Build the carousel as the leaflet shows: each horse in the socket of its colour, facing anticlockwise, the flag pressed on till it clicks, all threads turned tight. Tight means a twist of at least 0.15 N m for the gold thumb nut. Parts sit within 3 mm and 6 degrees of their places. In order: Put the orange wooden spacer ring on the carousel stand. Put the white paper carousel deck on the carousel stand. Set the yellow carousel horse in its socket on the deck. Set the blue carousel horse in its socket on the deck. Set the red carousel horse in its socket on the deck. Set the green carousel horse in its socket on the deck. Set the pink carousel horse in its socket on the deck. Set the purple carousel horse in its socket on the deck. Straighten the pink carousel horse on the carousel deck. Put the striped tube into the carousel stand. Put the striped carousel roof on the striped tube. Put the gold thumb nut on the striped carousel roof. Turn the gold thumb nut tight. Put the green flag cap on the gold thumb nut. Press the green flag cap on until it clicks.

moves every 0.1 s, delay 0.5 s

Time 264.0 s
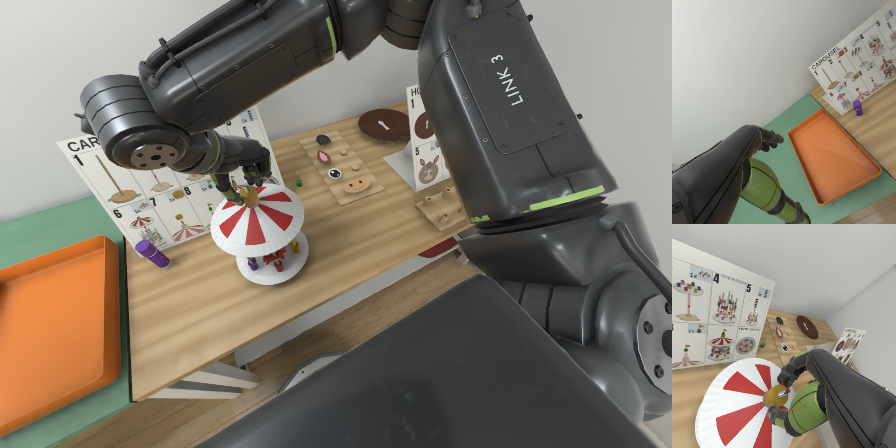C554 R460584331501600499525500597038t516521624i523573625m507573626r490541559l478540554e523513331 L357548247500600500547500412096t515512623i521394624m504394625r487393622l472396602e381554175 E471554

hold
Rl500500501
R502499500t500506500i500495500m499493499
Rt500512500i500489500m499488499
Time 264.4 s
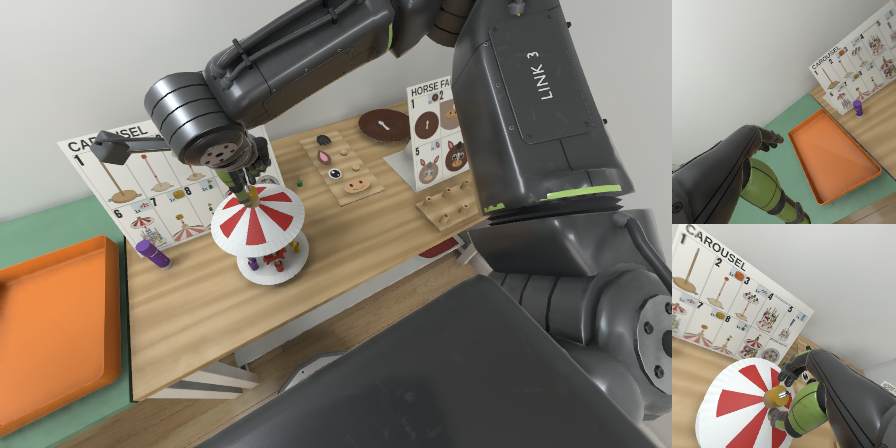C554 R460584331502600499469501595038t515520624i524574625m507573626r490541564l478539558e536515335 L357548247500600500547500412096t515512623i521394624m504394625r487393622l472396602e380554175 E471554

Ri500489501m500492500
Rt500499500i500496500m500499500
Rt500506498m500497498
Rt502519494i499494497m500491496r500500498l501500498
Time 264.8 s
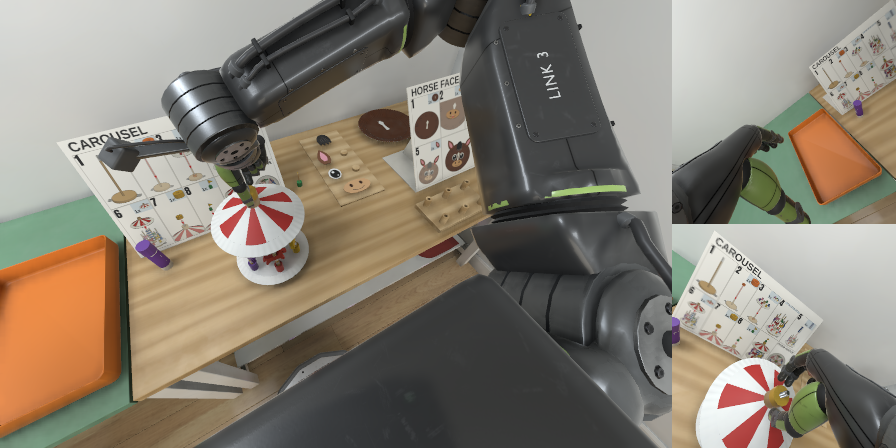C554 R460584331502600500466500594036t515522624i524572625m507572626r490541566l478539560e537515335 L357548247500600500547500412096t515512623i521394624m504394625r487393622l472396602e381554175 E471554

Rt503530490i498488496m499486495r500500497
Rt504531488i498486495m499485494r500500497l501500497
Rt504531488m499485494r500500497
Rr500500497l501500497
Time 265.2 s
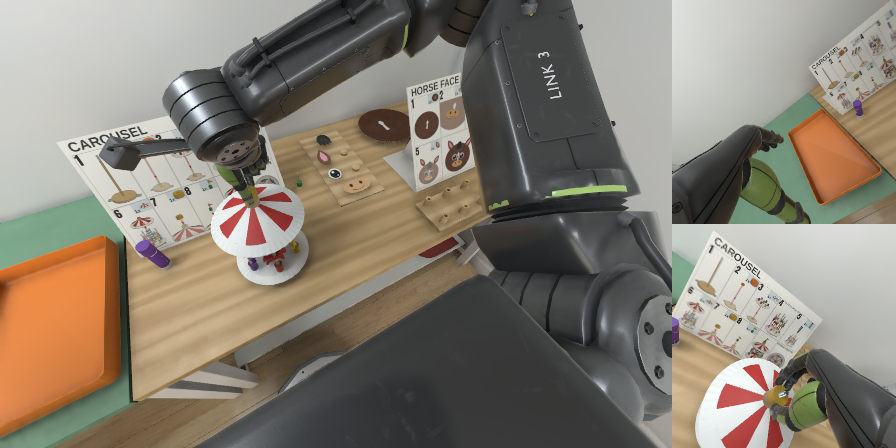C554 R460583331501600500466500594025t515526625i524566626m506566625r490541566l478539560e537515335 L357548247500600500547500412096t515512623i521394624m504394625r487393622l472396602e381554175 E471554

Rr500500497
Rr500500497l500500498
Rr500501497l500500498
hold
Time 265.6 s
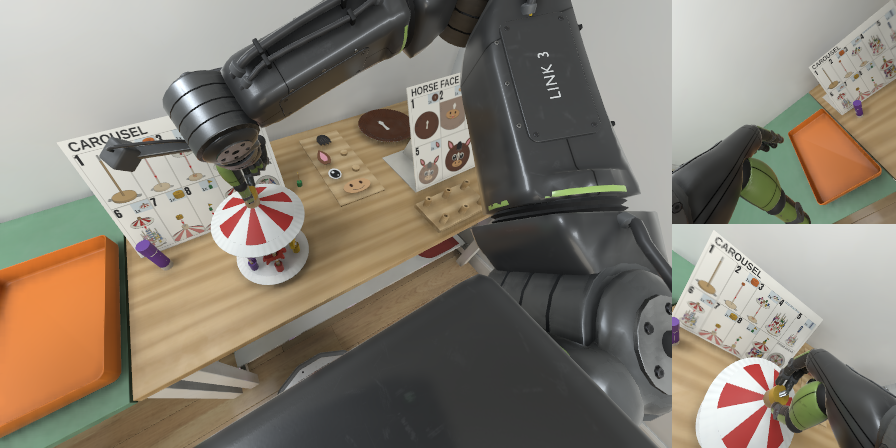C554 R460584331501600500466500594021t515529624i524565625m506565625r490541562l479539557e537515335 L357548247500600500547500412096t515512623i521394624m504394625r487393622l472396602e381554175 E471554

Rr500501498l500501498
R501499500500501500500
R501499500500503500500
R501499500500508500500r499501499l500501499
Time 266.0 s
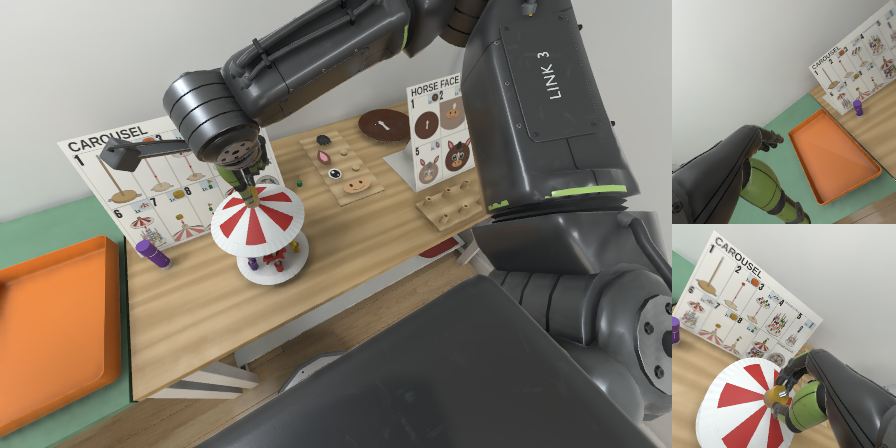C554 R460584331501600500466500594021t515529624i524565625m505565625r490541558l479539553e537515335 L357548247500600500547500412096t515512623i521394624m504394625r487393622l472396602e381554175 E471554

R501499500500515501500
R502499500500526501500
R502499500500535500500e468495489
R502499500500539499500t510530488m500483493r500501499l500501500
R503499500501538500500
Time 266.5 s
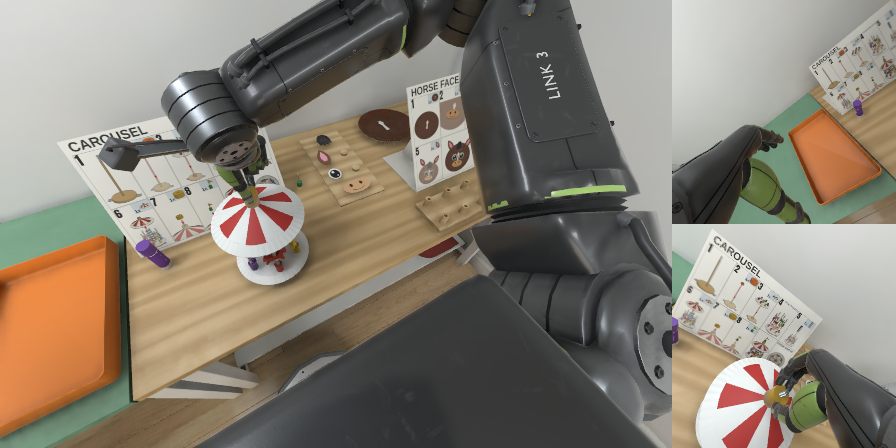C554 R460584331502600500469501595021t514529624i524564625m505565625r490542557l479540552e535514335 L357548247500600500547500412096t515512623i521394624m504394625r487393622l472396602e381554175 E471554

R504498499501524500500t514530488m499482492
R504498499t517530489i497490497
hold
Rt517530488i497489496
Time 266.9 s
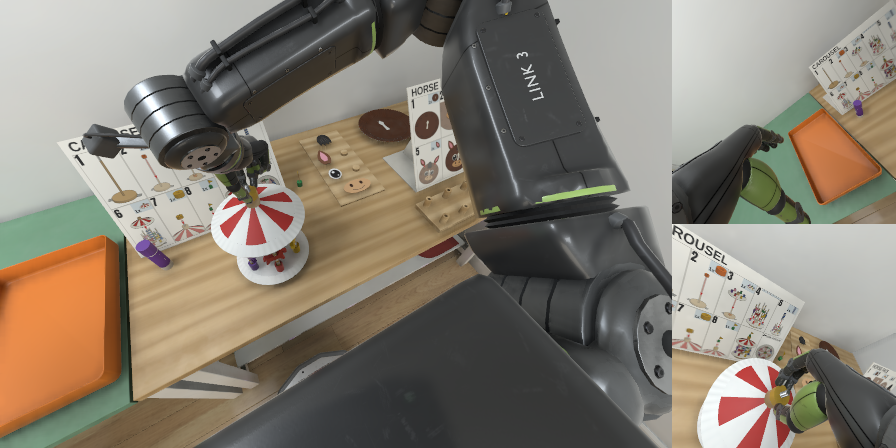C554 R460584331501600499517501599020t508530623i525563624m506566625r490543556l478541551e524513331 L357548247500600500547500412096t515512623i521394624m504394625r487393622l472396602e381554175 E471554

Rt513523492i497491497m500486494
Rt503508498i499497499m500495498
Rt498499500i500501500m500501500
Rt499497500i500503500m500503500
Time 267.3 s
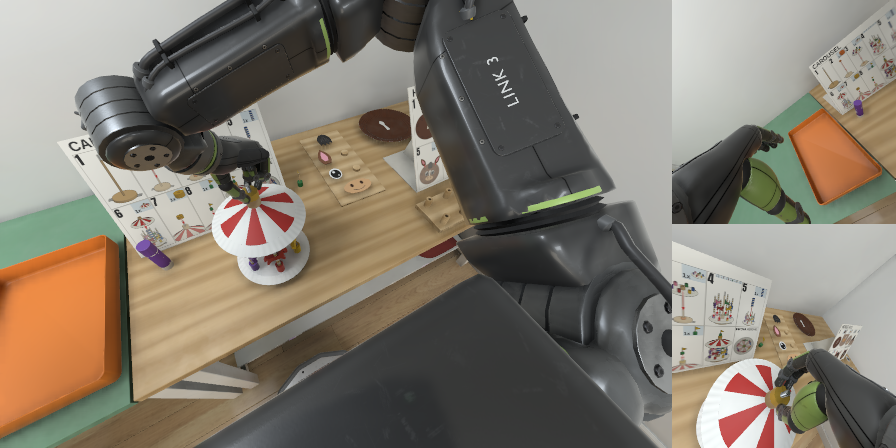C554 R460584331501600500537500593020t508530624i525563625m506566625r490543556l478542551e520514330 L358548247500600500547500412096t515512623i521394624m504394625r487393622l472396602e381554175 E471554

Rt500496500i500504500m500505500
Rt503492500i499509500m500508500r500498504l501498503
Rt505494500i499509500m500504500r500499504l500499503
Ri499504501r500498507l500499504
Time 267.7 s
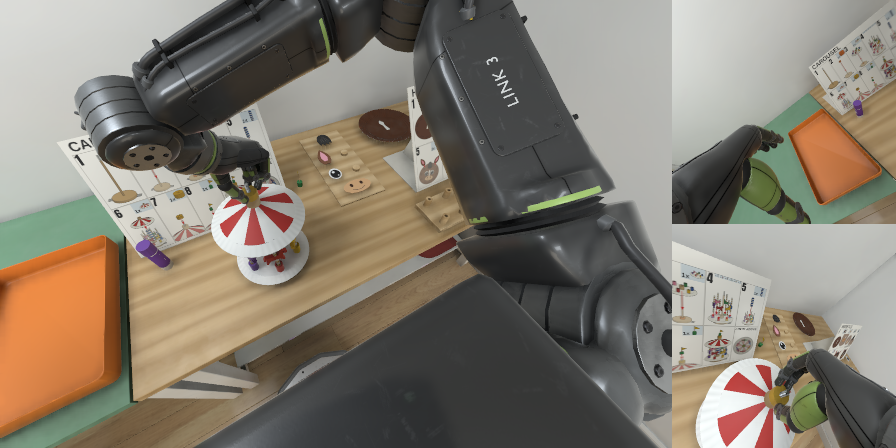C554 R460584331501600500537499593022t509528624i525564625m506566626r490543556l478542551e520514330 L358548247500600500547500412096t515512623i521394624m504394625r487393622l472396602e381554175 E471554

Rt503500501r500500504
Rt502501500r500500503
Rr500500502l500500502
Rt501500500r500500502
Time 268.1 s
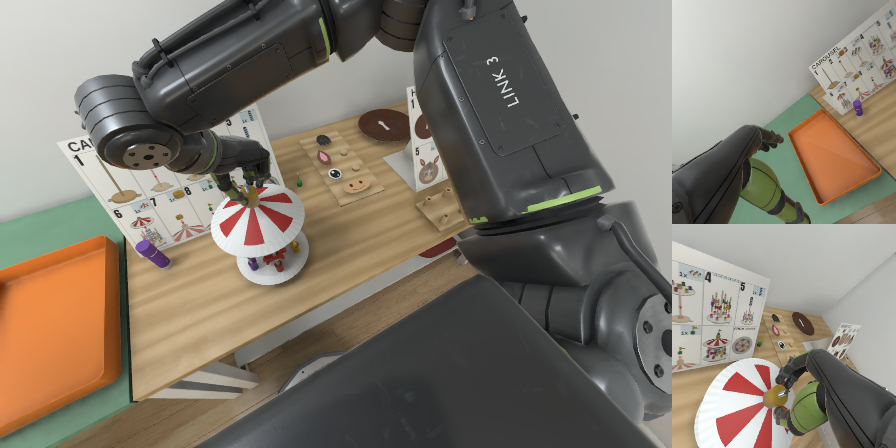C554 R460583331501600500537500593036t510522624i525571625m506573626r490542558l478541553e519514330 L358548247500600500547500412096t515512623i521394624m504394625r487393622l472396602e381554175 E471554

R502498499r500500502
R501489500l501500501
R502480501r500499501
R506480508500496501500r500499501
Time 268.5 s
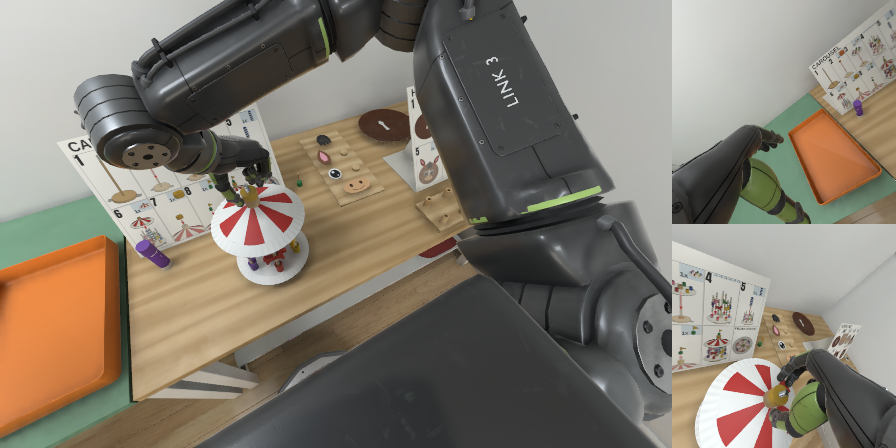C554 R460583331501600500537500593037t514521624i524573626m506573626r490541564l478540557e519514330 L357548247500600500547500412096t515512623i521394624m504394625r487393622l472396602e381554175 E471554

R511486518500490502500l500499501e525494505
R517501530500482503500e539503513
R522515540500477504500e550514519
R525524544500475504500l501500501e556523520
R523526544500474504500e556527516
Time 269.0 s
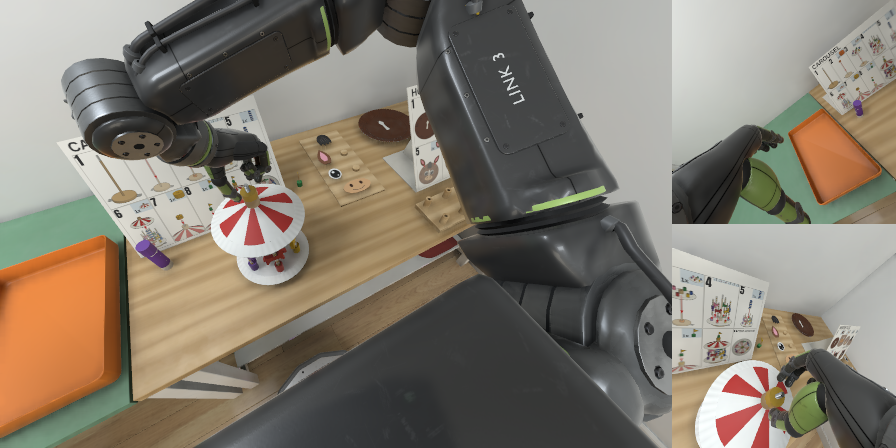C554 R461577333501600500535500594038t515520624i524573626m506573626r490540566l478540558e523511330 L358548247500600500547500412096t515512623i521394624m504394625r487393622l472396602e381554175 E471554

R519528542500474504500e550529511
R515530541500474505500
R510532541499474505500
R506535540497473504500
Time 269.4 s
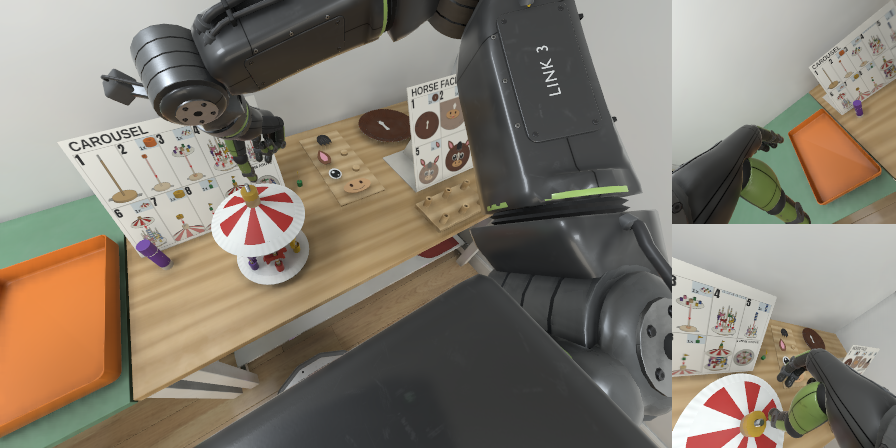C554 R468582348496600499505501600038t515520624i524573626m506573625r490540566l478539559e543516337 L358548247500600500547500412096t515512623i521394624m504394625r487393622l472396602e381554175 E471554

R502538539497472504500
R499539537497474505500
R498536534497477504500
R497531531498479504500
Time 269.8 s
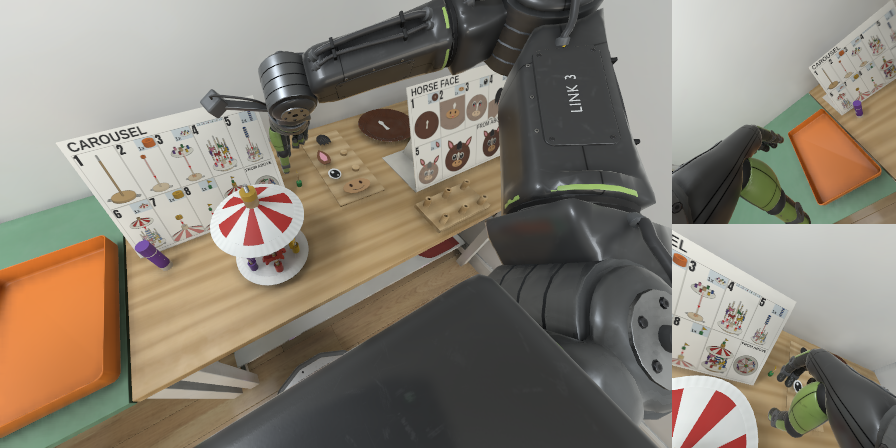C554 R474593364491599496471501596038t515520624i524573626m506573625r490540566l479540559e562529340 L357548247500600500547500412096t515512623i521394624m504394625r487393622l472396602e380554175 E471554

R497529529498480504500e484542505 Le500500499
R497529527498480504500e479552503
R499530525498481504500e471550501
R500530518498486503500
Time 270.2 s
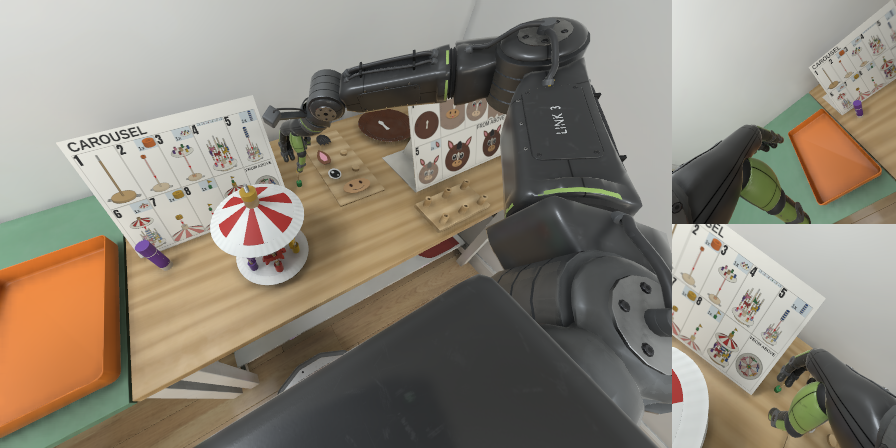C554 R474609380489598487436503577038t515520624i524573626m506573625r490540566l479540559e563543343 L357548247500600500547500412096t515512623i521394624m504394625r487393622l472396602e380554174 E471554

R500527510499492502500
R500524504
R501520501501499500500
R501511499
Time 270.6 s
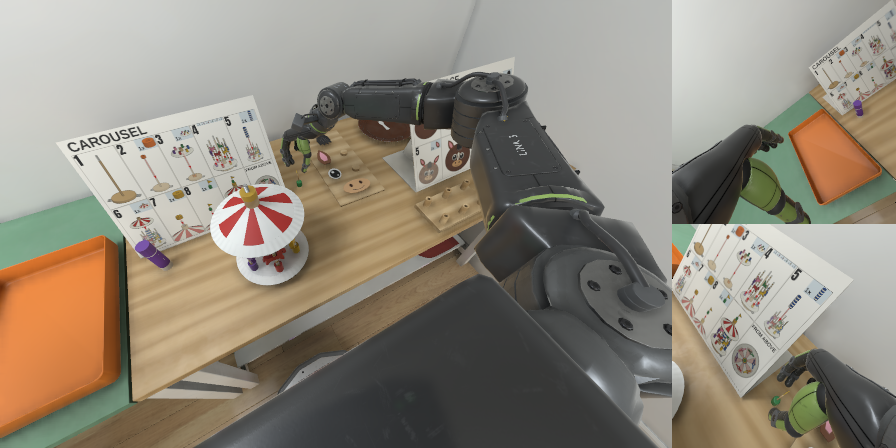C554 R472622392489597480416502554038t515520624i524573626m506573625r490540566l479540559e554562344 L357548247500600500547500412096t515512623i521394624m504394625r487393622l472396602e381554174 E471554

hold
hold
hold
hold
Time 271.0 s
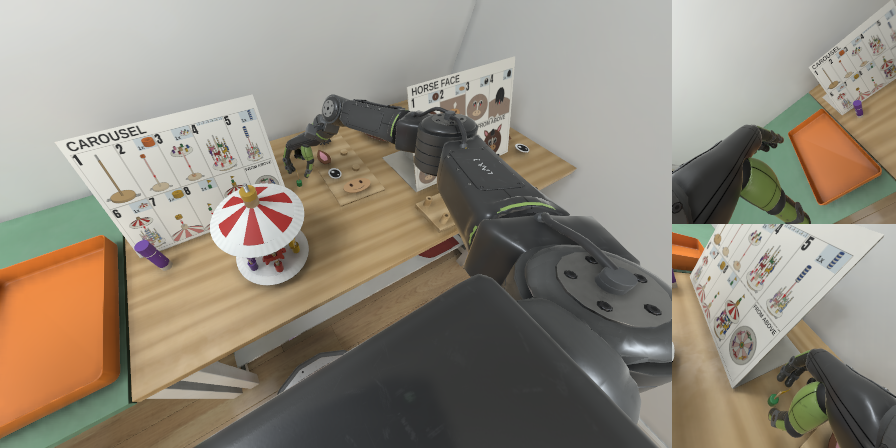C554 R472634397489597477411501545038t515520624i524573626m506573625r490540566l479540559e546571343 L357547246500600500547500412096t515512623i521394624m504394625r487393622l472396602e381554174 E471554

hold
hold
R502499500
hold
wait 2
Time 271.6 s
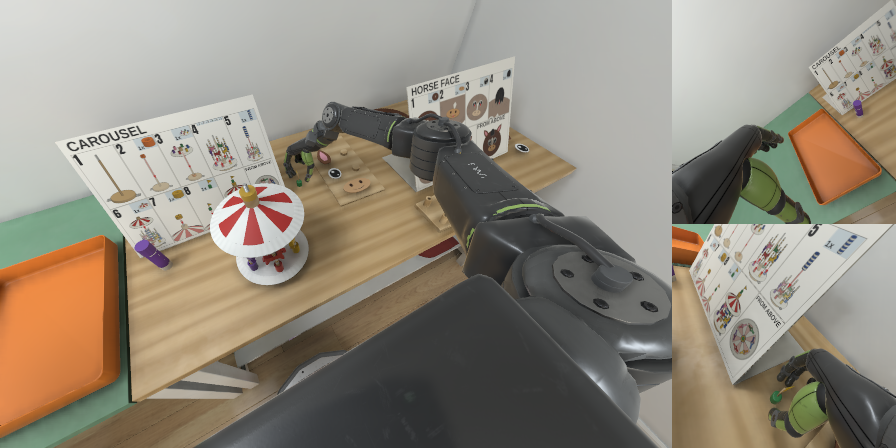C554 R472635397489597478411501545038t515520624i524573626m506573625r490540566l479540559e546571343 L357547246500600500547500412096t515512623i521394624m504394625r487393622l472396602e381554174 E471554

R499505500
R498511500501500501500
R498514500
R500513500
R500508499
hold
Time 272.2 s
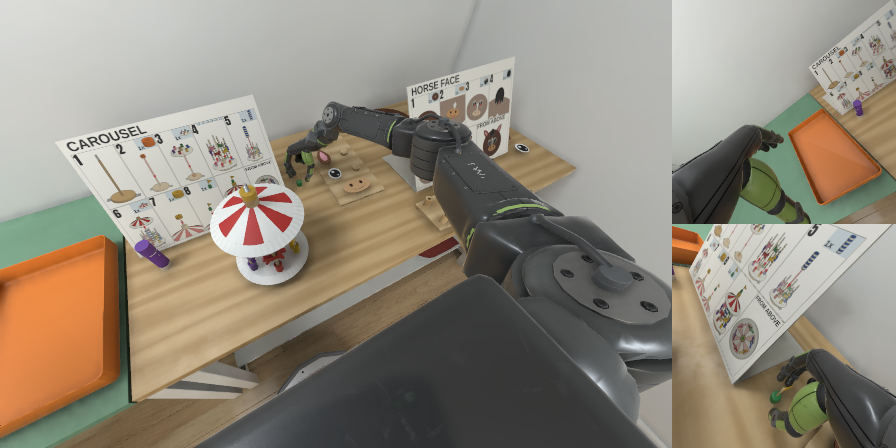C554 R472635397489597478411500545038t515520624i524573626m506573626r490540566l479540559e545572343 L357547246500600500547500412096t515512623i521394624m504394625r487393622l472396602e381554174 E471554

hold
hold
hold
Rt500505500i500493500m500495500
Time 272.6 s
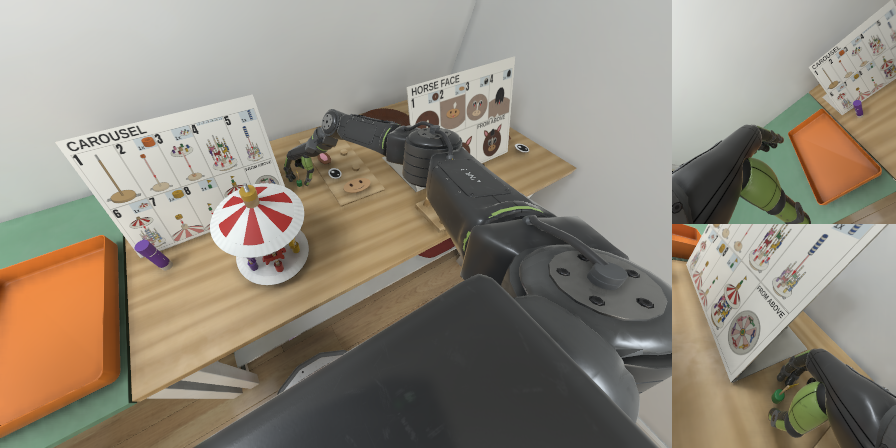C554 R471641397489597479411500545038t515520624i524573626m506573626r490540566l479540559e543575341 L357547246500600500547500412096t515512623i521394624m504394625r487393622l472396602e381554174 E471554

hold
Rt500505500i500493500m500495500
Rt500504500i500493500m500495500
Rt500504500i500493500m500495500
Rt500504500i500493499m500494500
Rt500505500i500493499m500494500
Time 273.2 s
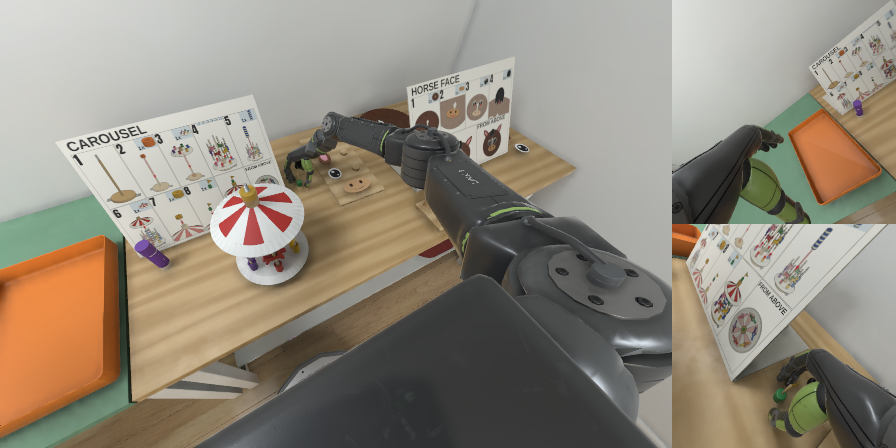C554 R471641397489597479411499545030t515524624i524568626m506569626r490540566l479540559e542575341 L357547246500600500547500412096t515512623i521394624m504394625r487393622l472396602e381554174 E471554

Rt500505500i500494500m500494500
Rt500505500i499495500m500494500
Rt500502499i499498499m500499499
Rt501510497i498496498m500496498r500500499l500500499
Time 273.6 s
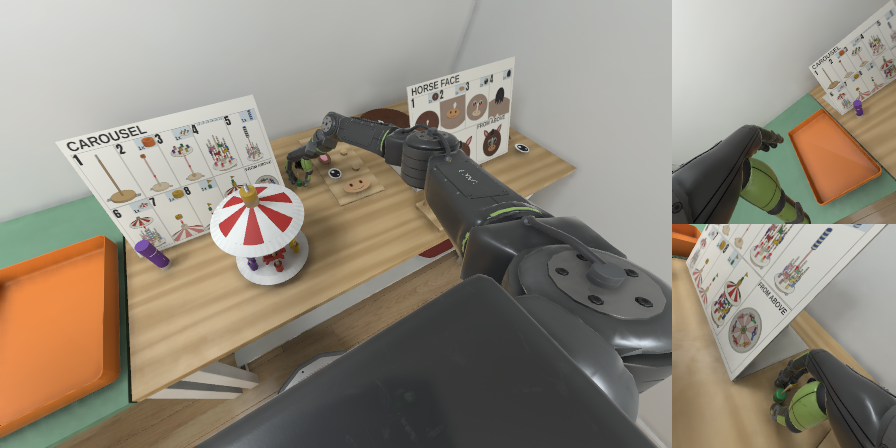C554 R471641397489597479411499545019t515528624i524560626m506564626r490540566l479540559e542575341 L357547246500600500547500412096t515512623i521394624m504394625r487393622l472396602e381554174 E471554

Rt502518494i498493497m500493496r500500497l500500497
Rt502521492i498490496m500491495
Rt502520493r500500497l501500497
Ri498489496m499489495r500500497
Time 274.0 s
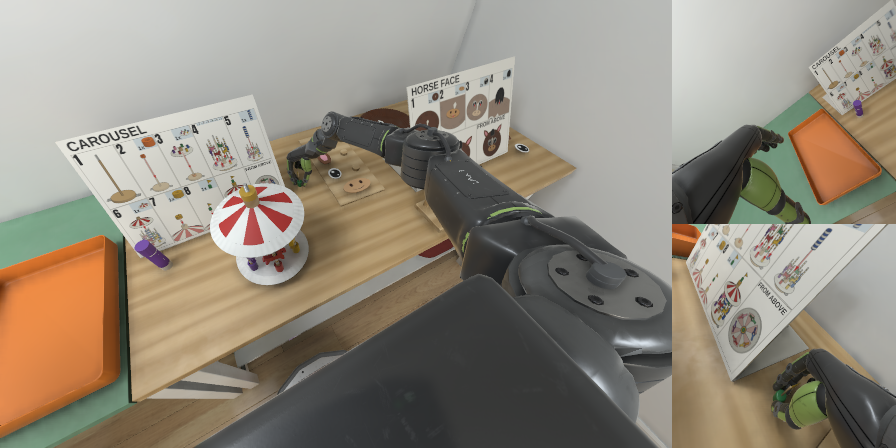C554 R471641397489597479411499545012t515530625i524555626m506559626r490540566l479540559e542575342 L357547246500600500547500412096t515512623i521394624m504394625r487393622l472396602e381554174 E471554

Rr500500497l501501498
Ri497490496r500500497l500500498
hold
Rr500501497l500500498
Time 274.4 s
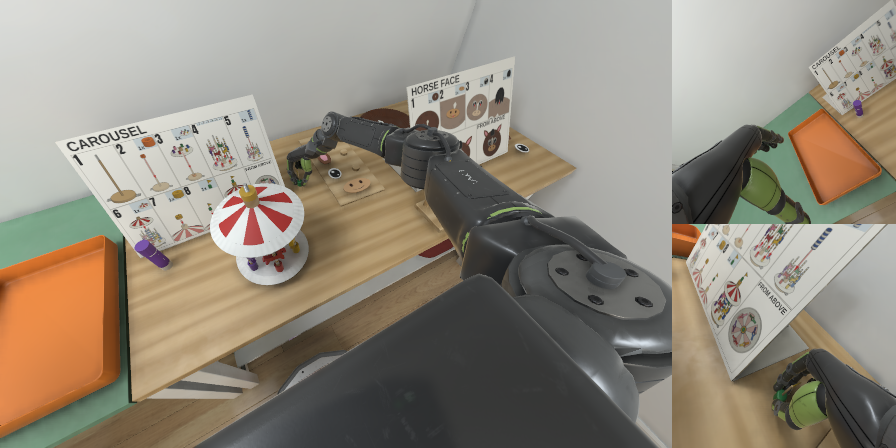C554 R471641397489597479411499545009t515533624i524555625m507559625r490540563l479540557e542575341 L357547246500600500547500412096t515512623i521394624m504394625r487393622l472396602e381554174 E471554

R502493499
R502484499
R505476496500503500500r500501499l500501499e518483505
R511473488500507500500e536476504
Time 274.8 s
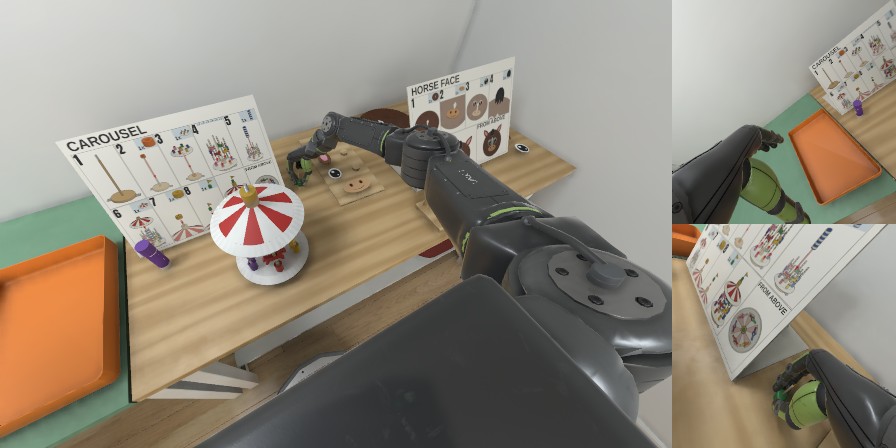C554 R471641397489597479411499545009t515533624i524554625m506559625r490540560l479540554e542575341 L357547246500600500547500412096t515512623i521394624m504394625r487393622l472396602e381554174 E471554

R516471482501511500500
R520469475500515500500i498491496r499501499l500501499
R523465470500517500500
R524463467500518501500
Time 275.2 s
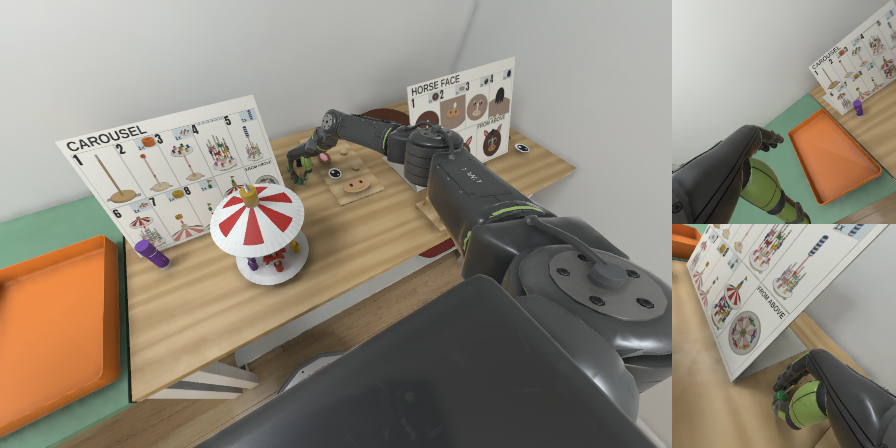C554 R471637397488597479411499546009t515533624i524555625m506559625r490541558l479540552e547571342 L357547246500600500547500412096t515512623i521394624m504394625r487393622l472396602e381554174 E471554

R524463466499519501500
R524464467499519500500
R524463467499519500500
R522462466499520500500
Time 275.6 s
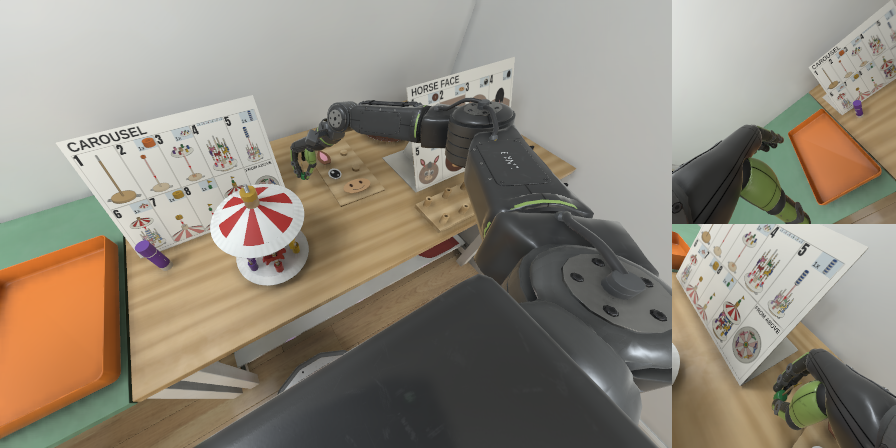C554 R478625388485597482421499561009t515533624i524555625m506559625r490542557l478542551e568557342 L357548246500600500547500412096t515512623i521394624m504394625r487393622l472396602e381554174 E471554

R519461465499521499500e520485487
R508462464499522499500
R495463463499523499500
R480466464500522499500
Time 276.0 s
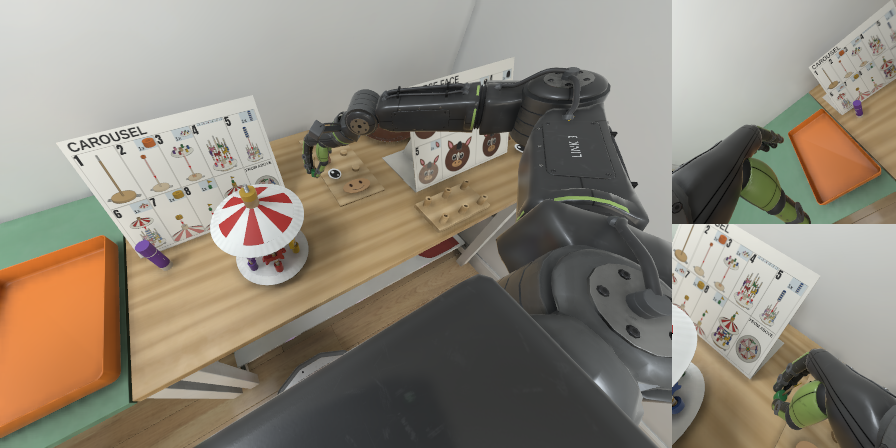C554 R488610374480597487441499581009t515533624i524555625m506559625r490542556l478542551e585548335 L357548247500600500547500412096t515512623i521394624m504394625r487393622l472396602e380554175 E471554

R469470467500521500500
R462474469499520500500e434469519
R460476470499519499500e427467513
R459476470500519499500e423469505
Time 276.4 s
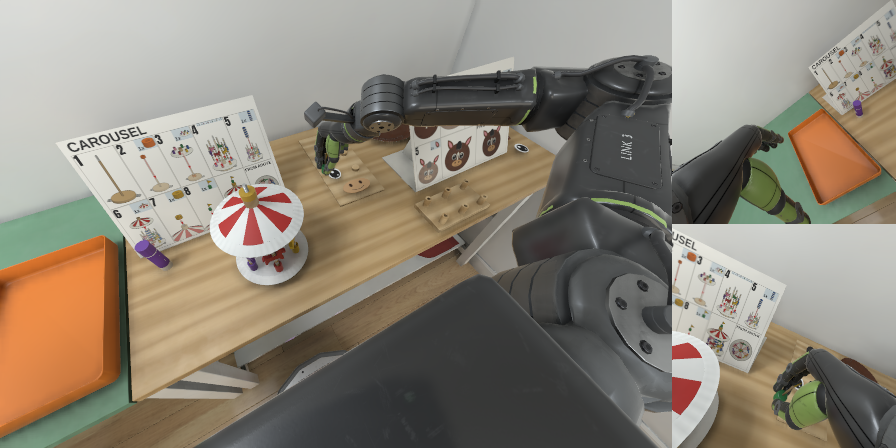C554 R493594359476597493469499595009t515533624i524555625m506559625r490542556l478542551e587541333 L357547247500600500547500412096t515512623i521394624m504394625r487393622l472396602e380554175 E471554

R460477470500518500500e426473497
R464479473499517500500e436470487
R470483477499515500500t501519494i498491497r500501499e448466479
R481494485500510500500e465476482
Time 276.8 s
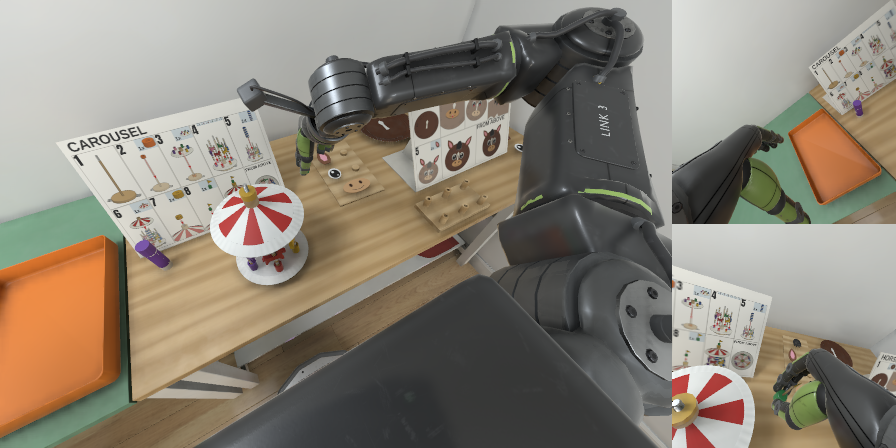C554 R478580344476597502503499600009t515533624i524555625m506559625r490542556l478542551e562529340 L357548247500600500547500412096t515512623i521394624m504394625r487393622l472396602e380554175 E471554

R492504492e482490491
R499507498e493498497
R501503500500500501500
hold
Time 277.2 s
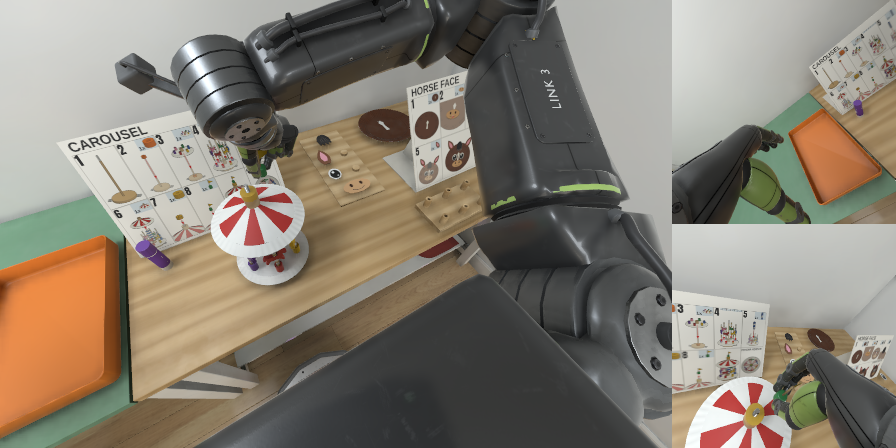C554 R464573335477597507526500597009t515533624i524555625m506559625r490542556l478542551e535516335 L357548247500600500547500412096t515512623i521394624m504394625r487393622l472396602e381554175 E471554

hold
hold
hold
hold
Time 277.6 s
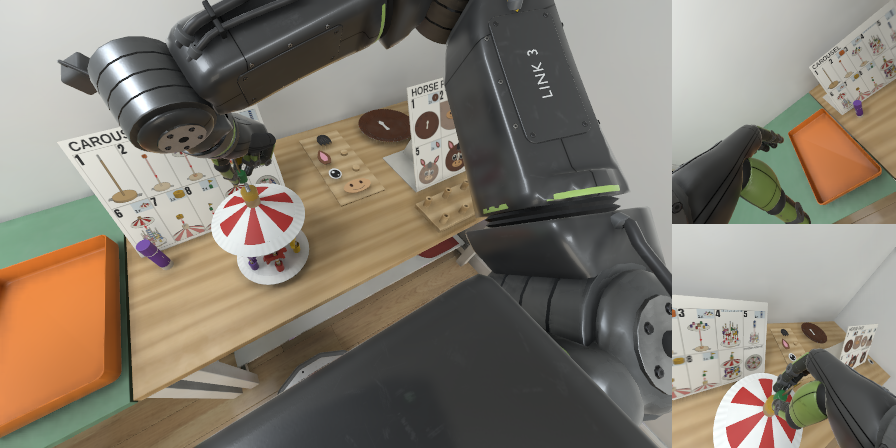C554 R459574332478597508533499595009t515533624i524555625m506559625r490543556l478542551e530513333 L358547247500600500547500412096t515512623i521394624m504394625r487393622l472396602e381554175 E471554

hold
hold
R503501499499501500500
R504503499498501499500
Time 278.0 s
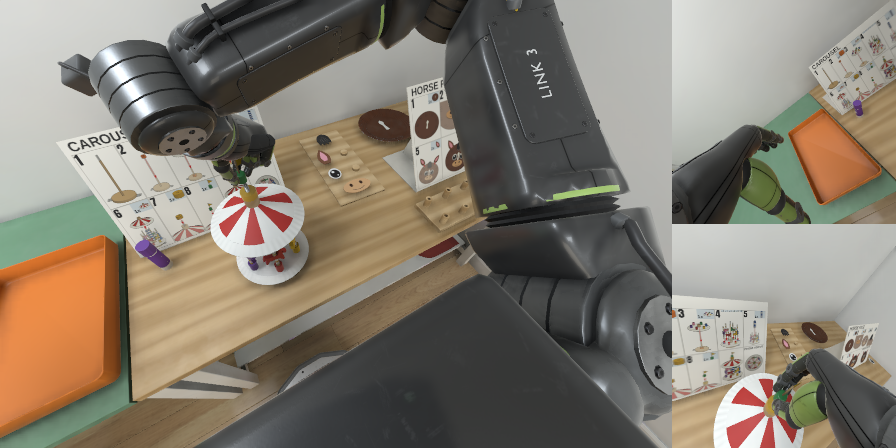C554 R459574332477597509532499595009t515533624i524555625m506559625r490543556l478542551e530513333 L357548247500600500547500412096t515512623i521394624m504394625r487393622l472396602e381554175 E471554

R504502499
R503500500
hold
hold
hold
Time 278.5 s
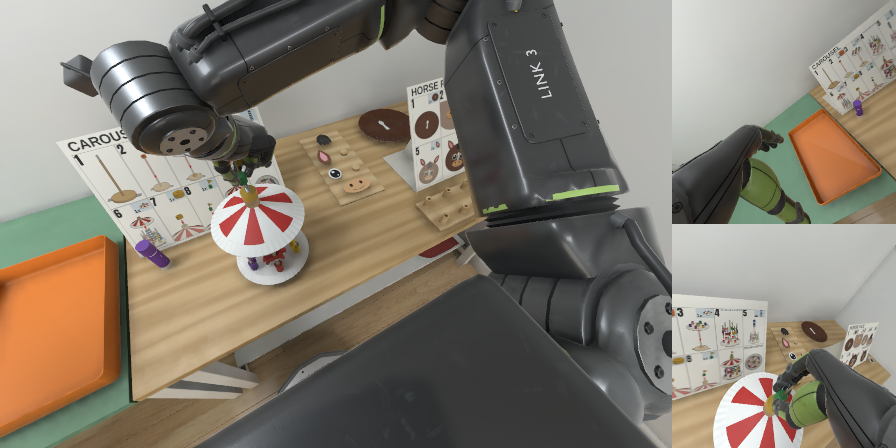C554 R460574331478597507533501594009t515533624i524555625m506559625r490543556l478542551e530514333 L357548247500600500547500412096t515512623i521394624m504394625r487393622l472396602e381554175 E471554

R501501500501500501500
R501503500
R501504499
R501504499
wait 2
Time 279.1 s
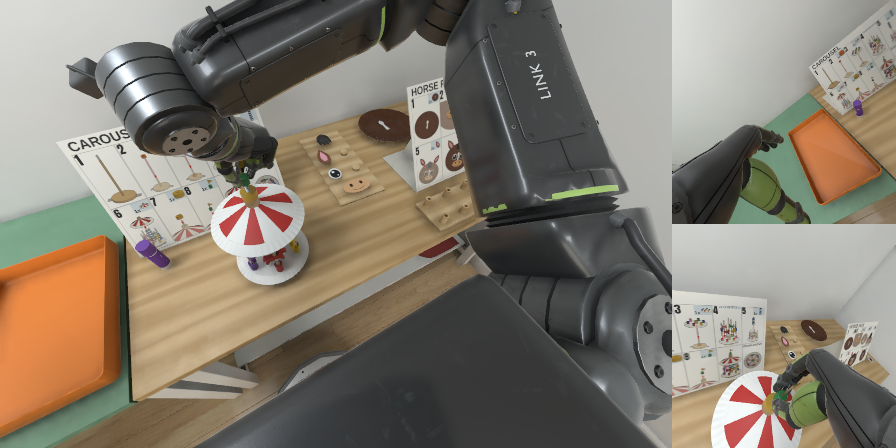C554 R460575332478597507533501594009t515533624i524555625m506559625r490543556l478542551e531514334 L357548247500600500547500412096t515512623i521394624m504394625r487393622l472396602e381554175 E471554

hold
hold
hold
R501501500
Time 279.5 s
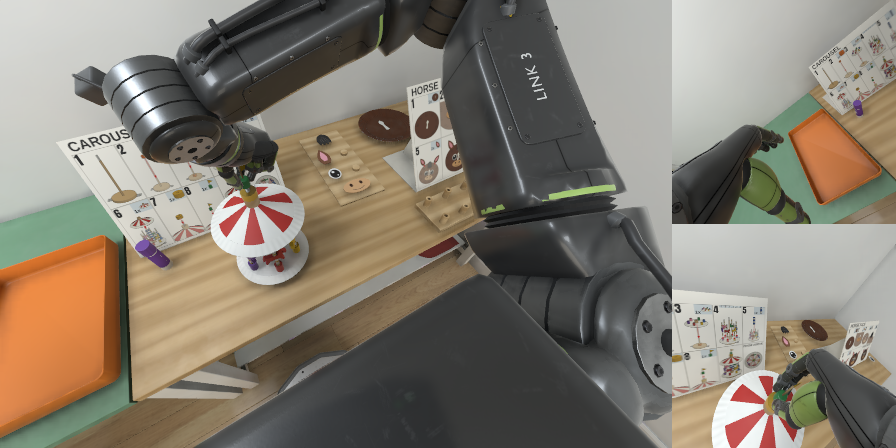C554 R460577332478597508533500594009t515533624i524555625m506559625r490543556l478542551e530515334 L357548247500600500547500412096t515512623i521394624m504394625r487393622l472396602e381554175 E471554

R502504500
R502505500
R502505500
R502507499
R502508499
R502508500499500499500
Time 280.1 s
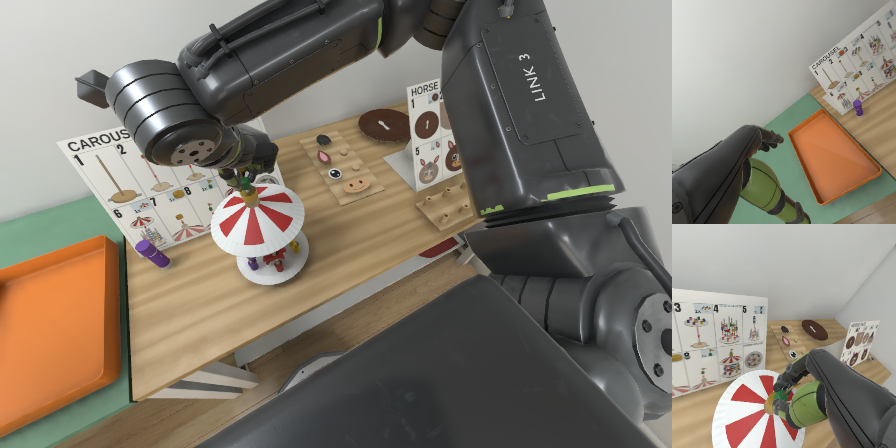C554 R460578332478597508533500594009t515533624i524554625m506559625r490543556l478542551e530515334 L357548247500600500547500412096t515512623i521394624m504394625r487393622l472396602e381554175 E471554

hold
hold
R502504500
R502501500
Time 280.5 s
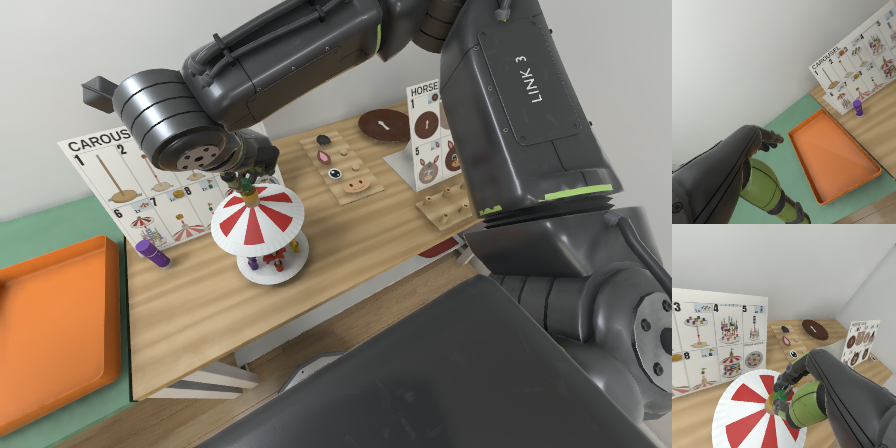C554 R460579332477597508533500594009t515533624i524554625m506558625r490543556l478542551e529516335 L357548247500600500547500412096t515512623i521394624m504394625r487393622l472396602e381554175 E471554

R502498500
R502496499
hold
hold
R502497499
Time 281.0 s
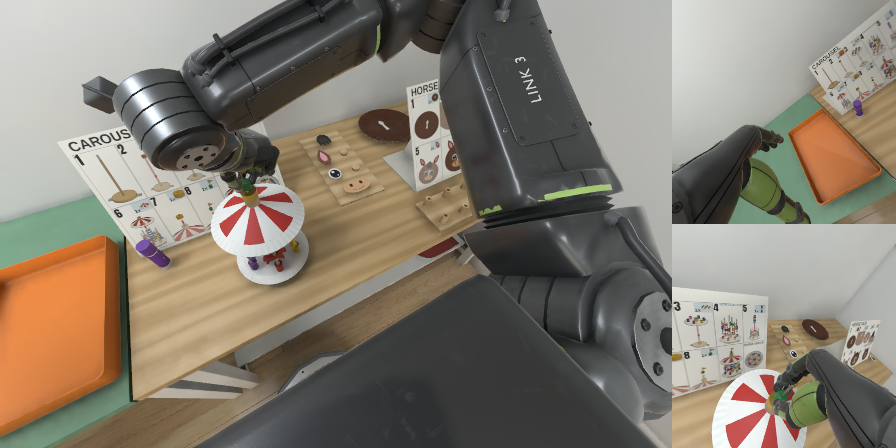C554 R460578332478597508533500594009t515533624i524554625m506559625r490543556l478542551e530516335 L357548247500600500547500412096t515512623i521394624m504394625r487393622l472396602e381554175 E471554

hold
hold
Rt501510497i499496498m500495498
Rt500501500i500500501m500499500
Rt500498500i500502500m500502500
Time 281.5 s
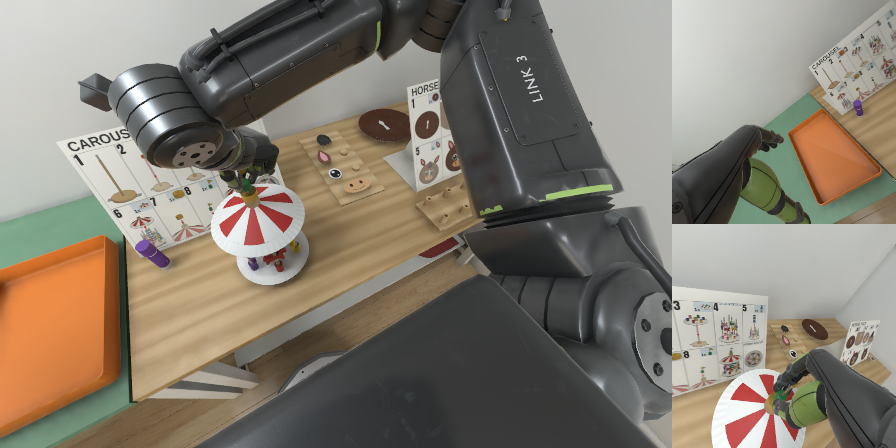C554 R460578331478597507533500594009t515533624i524555626m506559626r490543556l478542551e530515334 L358548247500600500547500412096t515512623i521394624m504394625r487393622l472396602e381554175 E471554

Rt500496500i500504500m500504500
Rt500490499i500512498m500510499r500499502l500499501
Rt500488500i500518499m500512500r500498506l501497503
Rt500493500i500512500m500508500r500499504l500499504
Rt500498500l500499503
Rr500499505l501499505
Rr500499505
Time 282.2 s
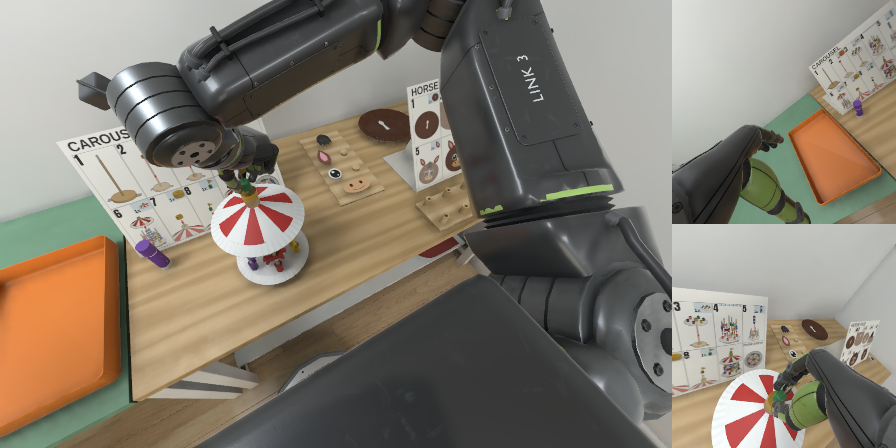C554 R460577331478597508533500594026t515525624i524564625m506567625r490542557l478541551e530515334 L357547247500600500547500412096t515512623i521394624m504394625r487393622l472396602e381554175 E471554

Rr500499504l501500504
Ri500499500r500500502
hold
hold
